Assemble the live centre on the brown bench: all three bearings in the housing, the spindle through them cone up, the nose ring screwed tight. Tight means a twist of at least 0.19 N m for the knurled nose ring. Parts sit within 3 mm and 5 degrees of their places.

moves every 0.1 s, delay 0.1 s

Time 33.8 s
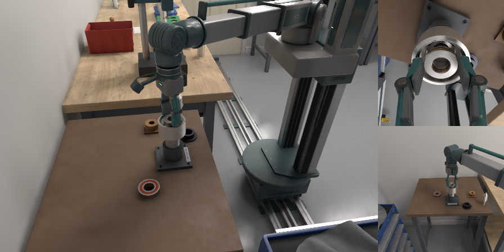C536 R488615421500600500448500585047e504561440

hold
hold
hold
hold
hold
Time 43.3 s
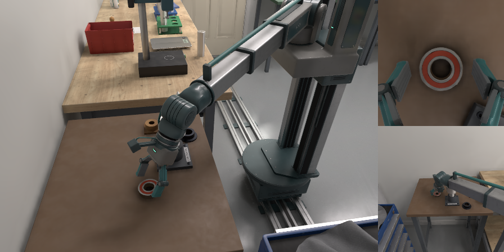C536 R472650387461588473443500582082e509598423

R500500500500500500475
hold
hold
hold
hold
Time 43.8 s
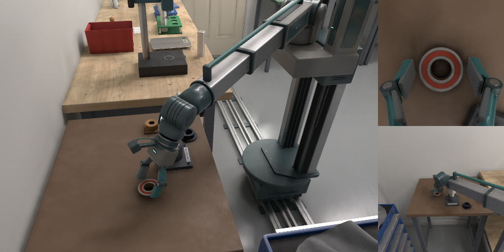C536 R472650387460588473443500582064e509598423

hold
hold
R500500500500500500494
hold
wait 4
R500485500
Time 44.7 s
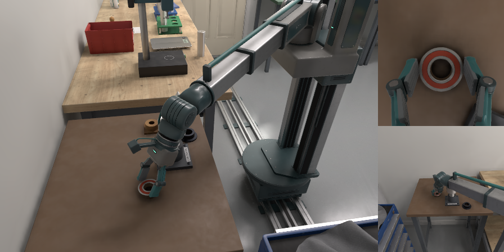C536 R472650387461588473443500582061e509598423

R500469500
R501449501
R502439503
R504433508
R506434515
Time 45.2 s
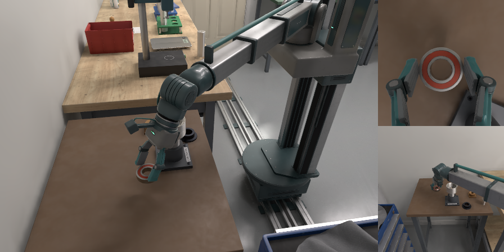C536 R472632388461588473443500582061e510585423

R511440526
R516448535
R522462546
R525475554
R526491557
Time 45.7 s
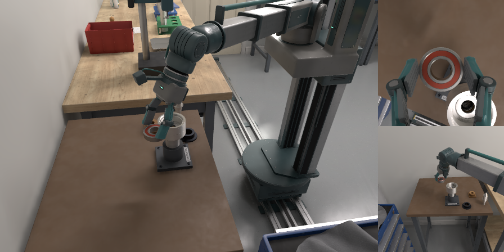C536 R479609402461588473443500582061e516563435

R524503553
R518513539
R511517523
R504514510
hold
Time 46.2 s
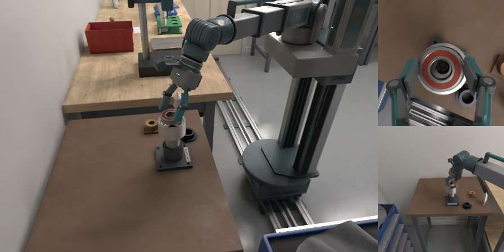C536 R488612421461588473443500582061e526564455

hold
hold
R500500500
R500501500
R501503500
R501504500
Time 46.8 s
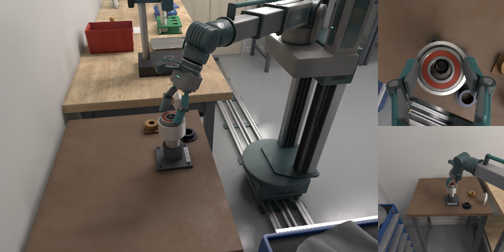C536 R488613421461588473443500582061e526566456

R500504500
R500502500
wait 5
R500500500500500500519
hold
hold
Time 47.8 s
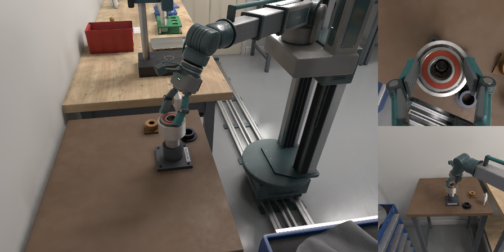C536 R488615421461588473443500582061e526567456

hold
hold
hold
hold
hold
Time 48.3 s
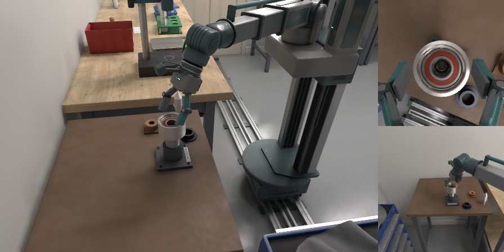C536 R488615421461588473443500582080e526567456

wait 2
R500493507500501500497
R501487516501501499490
R502488532501502499500
R503494546501503498485
R503502556501504498500
R503506559501505498493
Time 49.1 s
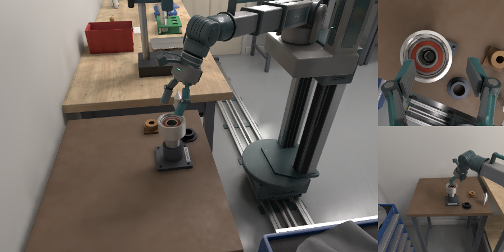C536 R488611431461589475445500584065e527564464

R503508559501505498500
R504510559501505498500
R503511559501504498500
R503512559502504499500
R503512556502504499500
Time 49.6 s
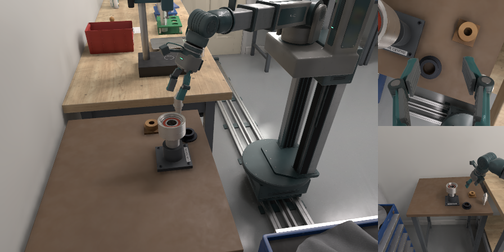C536 R490615458462590478451501587058e529566487

R503512552502504499500
R502511542501504498500
R502509531
R501505518
hold
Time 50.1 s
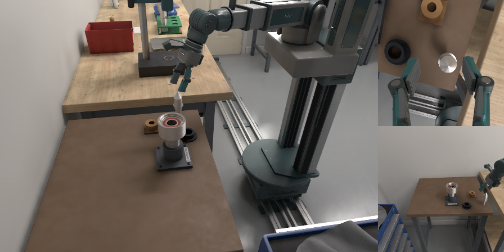C536 R491620479463591482456500590058e531570505

hold
hold
R499512500
R499524501
R499533501
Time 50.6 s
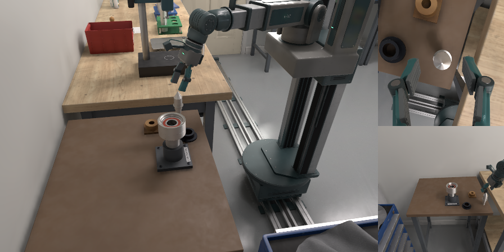C536 R491621481463591482456500590058e532572507

R499533501
R500527500
R500520500
R500511500
hold
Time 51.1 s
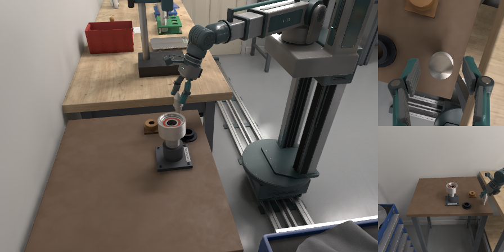C536 R491634481463591482456500590058e531582507

hold
hold
R500500500500500500468
hold
hold
hold
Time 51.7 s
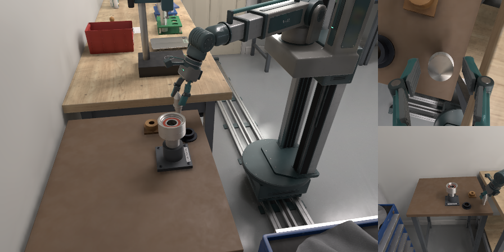C536 R491636482463591482456500590055e531583507

hold
hold
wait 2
R500500500500500500490
hold
hold
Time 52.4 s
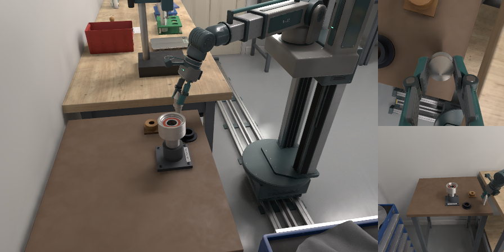C536 R491636481463591482456500590031e532584507

hold
hold
R500486500
R500470498
R500454491500499500500
R500445481500498500500
